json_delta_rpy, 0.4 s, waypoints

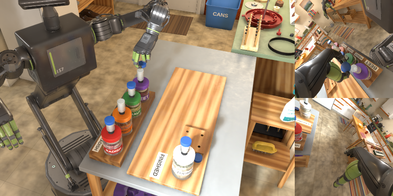R 358 -351 281, 0 0 -100, 100 0 0, 96, tips 15 -12 123, 21 106 124, 4 106 125, -13 107 122, -28 104 102. L 315 242 253, 1 1 -100, -18 98 1, 32, tips 15 -24 124, 23 -71 125, 6 -71 125, -10 -42 56, -22 -42 51. Base. Camera 1112 -414 991, -56 48 -68, 65 76 0

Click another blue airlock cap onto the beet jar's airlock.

{"left": {"position": {"x": -16.1, "y": 3.0, "z": -12.4}, "rotation": {"roll": -0.1, "pitch": 0.2, "yaw": -1.1}, "grip": 0.18, "thumb": {"thumb_x": 1.0, "thumb_y": -13.3, "thumb_z": -3.3}, "index": {"index_x": -0.9, "index_y": 7.4, "index_z": -1.4}, "middle": {"middle_x": -0.1, "middle_y": 6.0, "middle_z": -2.0}, "ring": {"ring_x": 0.2, "ring_y": 0.6, "ring_z": 0.3}, "little": {"little_x": 0.5, "little_y": 0.4, "little_z": 0.2}}, "base": {"forward": -0.1, "left": -0.1, "turn_left": 0.0}}
